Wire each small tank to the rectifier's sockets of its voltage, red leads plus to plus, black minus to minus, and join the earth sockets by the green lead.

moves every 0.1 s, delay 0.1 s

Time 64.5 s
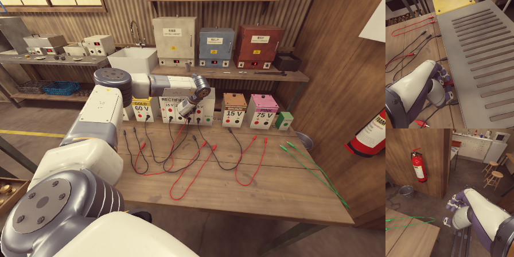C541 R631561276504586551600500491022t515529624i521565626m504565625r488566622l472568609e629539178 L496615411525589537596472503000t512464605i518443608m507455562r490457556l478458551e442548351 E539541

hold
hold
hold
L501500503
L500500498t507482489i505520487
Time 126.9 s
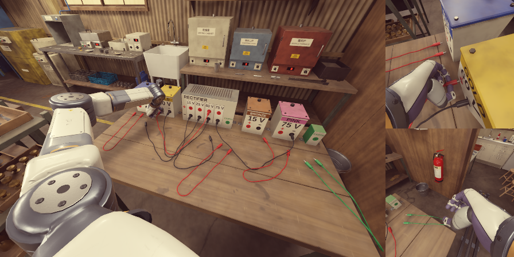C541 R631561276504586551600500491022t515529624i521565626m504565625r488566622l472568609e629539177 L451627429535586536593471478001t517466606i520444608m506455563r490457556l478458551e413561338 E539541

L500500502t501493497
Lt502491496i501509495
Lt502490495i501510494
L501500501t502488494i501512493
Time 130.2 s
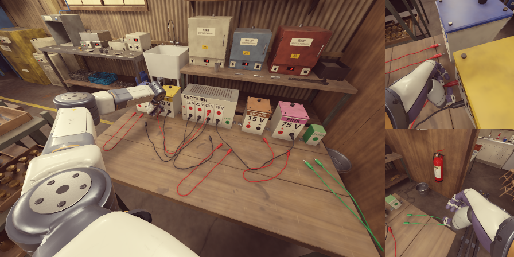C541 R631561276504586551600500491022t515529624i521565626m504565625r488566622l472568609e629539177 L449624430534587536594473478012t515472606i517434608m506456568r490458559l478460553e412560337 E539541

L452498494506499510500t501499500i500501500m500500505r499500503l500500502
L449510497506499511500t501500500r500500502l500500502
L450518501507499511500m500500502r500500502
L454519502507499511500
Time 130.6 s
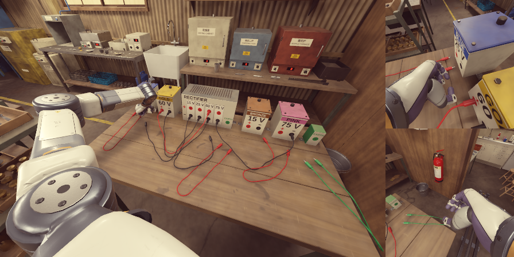C541 R631561276504586551600500491022t515529624i521565626m504565625r488566622l472568609e629539177 L431625428521588543597487478012t517472606i517434608m506456573r490459564l478461558e404559332 E539541

L464516501505499509500l500500501
L476511500503499506500r500501501
L488505500
L495502501501500501500
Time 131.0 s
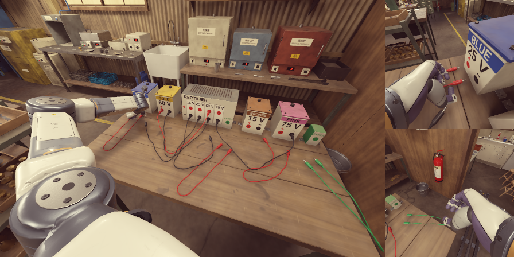C541 R631561276504586551600500491022t515529624i521565626m504565625r488566622l472568609e629539177 L417630429512586549598499479012t517472606i517434608m506456574r490460566l478461559e403560330 E539541

L500500501
hold
hold
L501502505500501500500
L503505510500503500500
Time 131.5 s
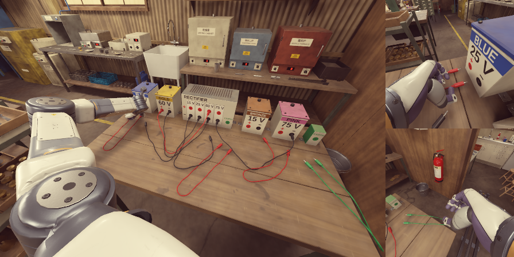C541 R631561276504586551600500491022t515529624i521565626m504565625r488566622l472568609e629539177 L417630429511586550598500478012t517472606i517434608m506456574r490460566l478461559e403560330 E539541

L503509514500503501500
L503512513500503501500
L502514509
L501513504500501500500t501495500i501505500
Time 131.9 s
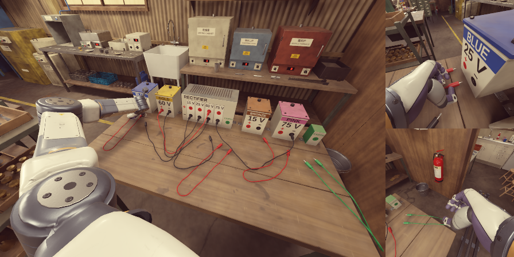C541 R631561276504586551600500491022t515529624i521565626m504565625r488566622l472568609e629539177 L418634434513586549597500474012t517472606i517434608m506456574r490460566l478461559e407562333 E539541

L500508501e504500504
L500504500t500496500i500505500
Li501505500
Lt500499500i501505500
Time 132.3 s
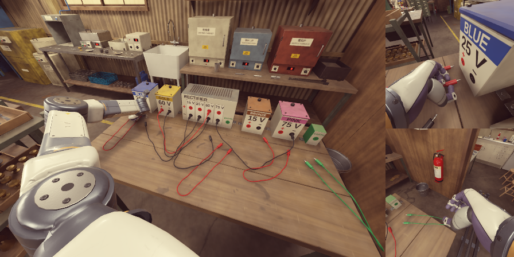C541 R631560276504586551600500491022t515529624i521565626m504565625r488566622l472568609e629539177 L418636435513586549597500474004t518467606i518439608m506456574r490460566l478461559e408562334 E539541

Lt500498500i501505500
Lt500499499i500503498
Lt500492496i501509495m500500498r500499498l501500498
L500500499t502486492i503514491m500500497r500500497
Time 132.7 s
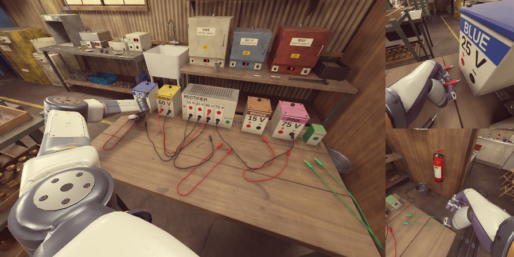C541 R631560276504586551600500491022t515529624i521565626m504565625r488566622l472568609e629539177 L418636435513586549597500474002t518467606i519443608m506456574r490460566l478461559e408562334 E539541

L499493495499500499500t502484492i503515491m500500497r500500497l501499497
L501484490499500498500m500500497r500500497
L511475484499500497500t501489495i502511494m500500497r500500497l500500498
L525471478499500496500t501494497i501507496m500500497r500500497l500500498
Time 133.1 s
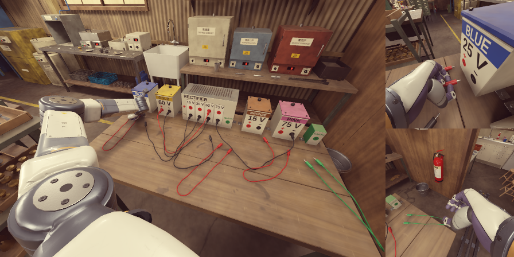C541 R631560276504586551600500491022t515529624i521565626m504565625r488566622l472568609e629539177 L418633432514587548597498474001t518466606i519444608m506456570r490460562l479460556e404559331 E539541

L540474478499500496500t501493497m500500497r500500497l500500498
L551480479498501495500t501491496i502509495m500500497l500499498
L556486482498501495500t501489495i502510494m500500497r500499497l500499498
L558488483498500495500t501488494i502512493m500500497l500499498
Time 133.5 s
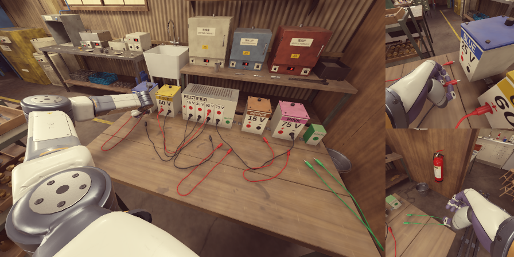C541 R631560276504586551600500491022t515529624i521565626m504565625r488566622l472568609e629539177 L435623424520586547596492474001t517466606i519444608m507456566r490460559l479459553e403558331 E539541

L558490484498500496500t502486493i503513492
L559490484499500495500t502487493i502512492m500499498r499499499l500499499
L559490483499500495500t502492496i500508496r499499499l500499499e521499516
L558489483498500495500t501494497i501507497e524497517
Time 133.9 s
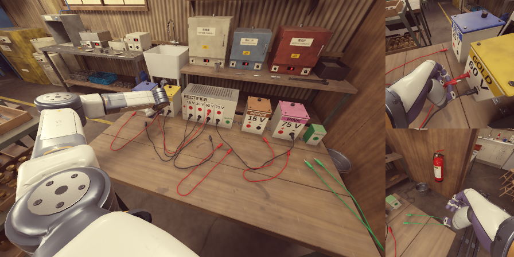C541 R631560276504586551600500491022t515529624i521565626m504565625r488566622l472568609e629539177 L458619417525586545595486474001t517466606i519444608m507455563r490459557l478458551e410559336 E539541

L558489483498501496500r500499499
L558490483498501496500i501507496
L558490483498500495500
L557490484498500495500
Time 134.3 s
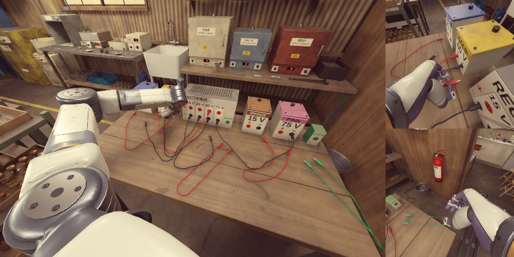C541 R631560276504586550600500491022t515529624i521565626m504565625r488566622l472568609e629539177 L481615410530585543594480474001t517466606i518444608m507455563r490458556l478458551e421559343 E539541

L556492484499500496500
L551495485499500496500
L538501489499500496500
L523506493498500496500
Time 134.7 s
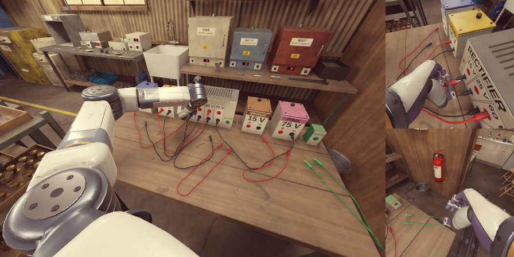C541 R631560276504586551600500491022t515529624i521565626m504565625r488566622l472568609e629539177 L502612404535584542593474475001t517466606i518444608m507455563r490458556l478458551e434560348 E539541

L510507497
hold
hold
hold
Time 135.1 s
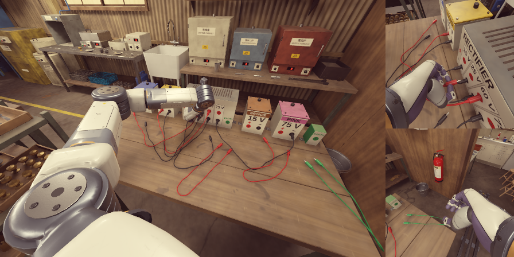C541 R631560276504586551600500491022t515529624i521565626m504565625r488566622l472568609e629539177 L507614402537583541592471475001t517466606i518444608m507455563r490458556l478458551e436560349 E539541

hold
L502500508498501500500
L503499515496501501500
L504499517497500501500
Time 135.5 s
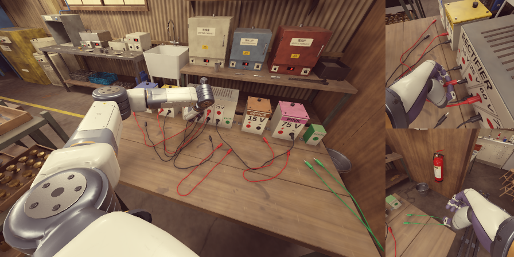C541 R631560276504586551600500491022t515529624i521565626m504565625r488566622l472568609e629539177 L507614405537585538592470475001t517466606i518444608m507455563r490458556l478458551e438560349 E539541

L504500514
L504500511
L503499509
L502499506
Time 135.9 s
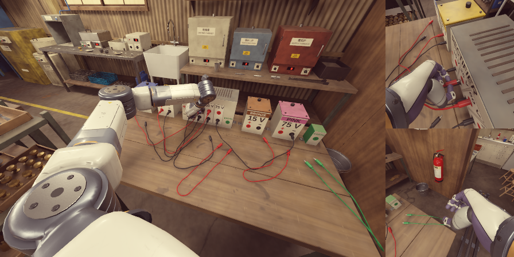C541 R631560276504586551600500491022t515529624i521565626m504565625r488566622l472568609e629539177 L509614410537585537592471476001t517466606i518444608m507455563r490458556l478458551e441560350 E539541

L501500504
L501500503
Lt502492496i502509495r500499500
Lt502491496i502510494
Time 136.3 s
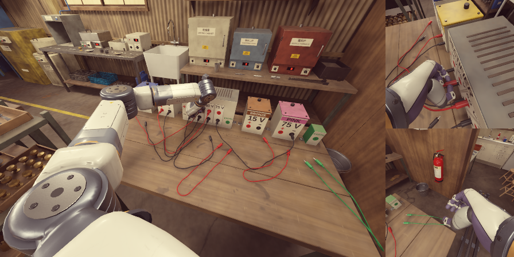C541 R631560276504586551600500491022t515529624i521565626m504565625r488566622l472568609e629539177 L509614411537585538592471476001t517466606i519444608m507455563r490457556l478458551e442560350 E539541

Lt502489495i502512493
Lt503487494i503513492
Lt503486492i502514490
L502500501t503485492i500515489
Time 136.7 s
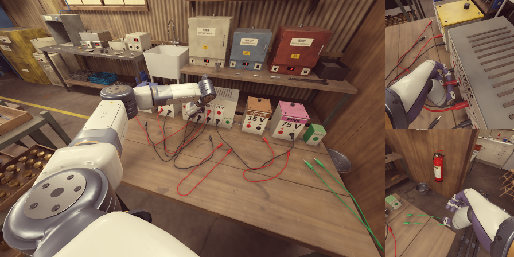C541 R631560276504586551600500491022t515529624i521565626m504565625r488566622l472568609e629539177 L509614411537585538592471476001t516466606i519444608m507455563r490457556l478458551e442560350 E539541

Lt503487493i503513492
hold
Lt503485492i503515490
L501500502t504480488i504519486l500501500
L502500504t505476484i506522482
